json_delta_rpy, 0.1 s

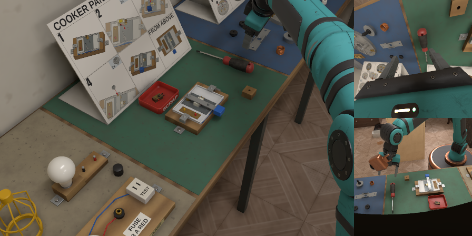R 341 -854 137, 12 -37 -92, 37 88 -30, 80. Camera 335 143 788, 16 -68 -72, -97 -23 0

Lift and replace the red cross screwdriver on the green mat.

{"done": true}
